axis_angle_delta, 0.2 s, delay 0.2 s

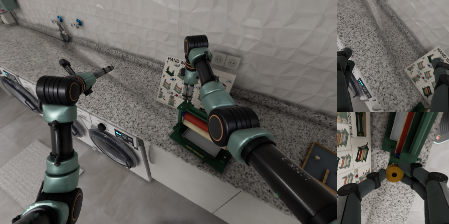R 672 -95 260, 0 0 -100, -94 34 0, 18, tips 0 -17 145, 12 17 146, -12 19 146. L 634 288 384, 87 7 -49, 29 -87 40, 126, tips 0 75 145, 12 -74 147, -12 -74 147. Base. Head 0 49. Camera 134 1 757, 66 0 -75, 0 -100 0

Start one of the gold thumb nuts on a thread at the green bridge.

right position: 0.1 0.0 -0.2; gripper: 0.3; thumb: 0.0 2.2 -1.0; index: 0.0 -1.8 -0.7; middle: 0.0 -2.0 -0.8
left position: 0.0 0.0 0.0
base: 0.0 0.0 0.0
head: -0.1 -0.1
